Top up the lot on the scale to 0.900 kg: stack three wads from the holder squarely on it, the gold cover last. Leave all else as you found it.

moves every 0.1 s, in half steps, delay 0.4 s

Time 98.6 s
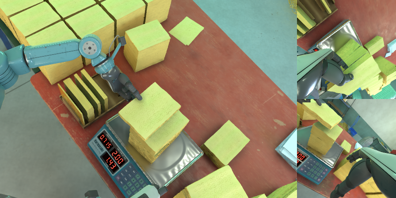C563 R522692272500600500583500556096t515488623i521606624m504606625e550643202 L521691349576500435501400500004t515465624i515438625m507455563e416674358

hold
hold
L500510500500498500500
L499520498501498502500
L499524498
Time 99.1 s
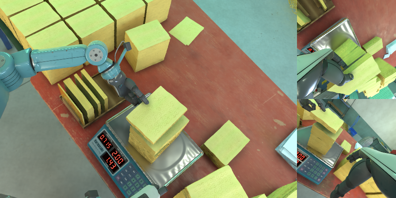C563 R522692272500600500583500556096t515488623i521606624m504606625e550643202 L525693348577500437500400500004t515465624i515438625m507455563e417674358

L500522500t503478491i504523490
L500516500t501492498i501508498
L500510500t500501500i500499500
Lt500501500i500499500
Lt500501500i500499500
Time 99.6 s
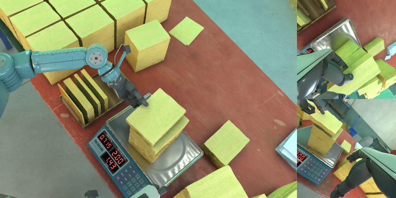C563 R522692272500600500583500556096t515488623i521606624m504606625e550643202 L524697347578501437501400500004t515465624i515438625m507455563e417676358

Lt500501500i500499500
Lt500506500i500495500m500500502
Lt500509500i500493500m500501506
Lt500507500
Li500499500m500500506
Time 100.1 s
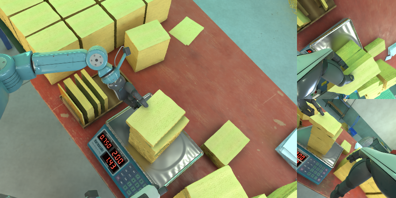C563 R522692272500600500583500556096t515488623i521606624m504606625e550643202 L524699348578501437501400500009t515469624i515435625m507455563e417677358

L494500507m499500506
L489500514i500502500
L484500518m500500502
L481496522m500500502
L484484518t500499500
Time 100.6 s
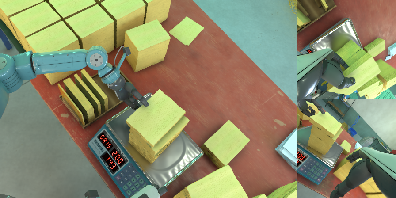C563 R522692272500600500583500556096t515488623i521606624m504606625e550643202 L524699348578501437501400500019t515477624i515429625m507456571e417677358

L490472511
L501472502
L510480493499502498500
L517492485
L520498482
